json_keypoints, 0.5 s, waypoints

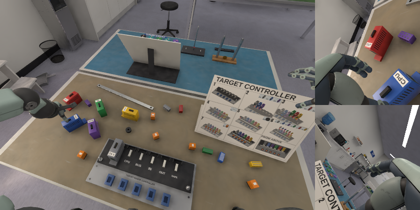R 423 -423 1180, 61 22 -76, 71 26 65, 81, tips 13 -11 103, 20 89 104, 5 90 105, -9 34 56. L 496 441 928, 1 0 -100, -78 -63 -1, 55, tips 12 -5 105, 20 -73 106, 5 -73 105, -9 -34 56. Base. Head 0 53. Camera 128 -1 1493, 61 0 -80, 0 -100 0
{"right": {"points": [349.4, -448.9, 1271.1, 386.8, -435.8, 1147.2, 458.6, -409.5, 1212.5], "thumb": [12.6, -10.6, 103.2], "index": [19.7, 88.9, 104.3], "middle": [5.4, 89.6, 105.3], "ring": [-8.5, 33.9, 55.8]}, "left": {"points": [495.4, 441.7, 1048.2, 467.0, 417.8, 928.0, 525.9, 464.9, 928.4], "thumb": [12.5, -5.1, 104.9], "index": [19.7, -72.9, 105.7], "middle": [5.5, -73.4, 105.2], "ring": [-8.5, -34.1, 55.6]}, "base": [0.0, 0.0, 0.000], "head": [-0.002, 0.918]}

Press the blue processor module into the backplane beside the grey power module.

{"right": {"points": [348.8, -448.7, 1271.4, 386.2, -435.5, 1147.5, 458.1, -409.2, 1212.8], "thumb": [12.5, -10.3, 103.3], "index": [19.3, 89.0, 104.3], "middle": [5.5, 89.6, 105.3], "ring": [-8.6, 33.9, 55.7]}, "left": {"points": [495.5, 438.5, 1029.6, 467.9, 414.9, 909.5, 525.0, 461.0, 909.7], "thumb": [12.5, -6.6, 104.9], "index": [19.7, -71.0, 105.7], "middle": [5.5, -69.9, 105.2], "ring": [-8.5, -34.1, 55.7]}}
